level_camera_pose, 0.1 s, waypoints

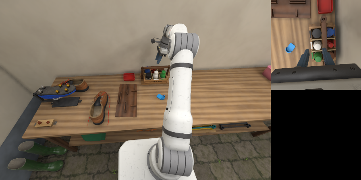R 179 515 743, -19 98 -2, -8 0 100, 38. Base. Head -5 50. Camera 761, 0 77 64, 100 0 0
R545629436481598498492500600038 B500500500 E500500

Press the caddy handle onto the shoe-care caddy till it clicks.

R544624430468595498492500600038 B501500500 E501503
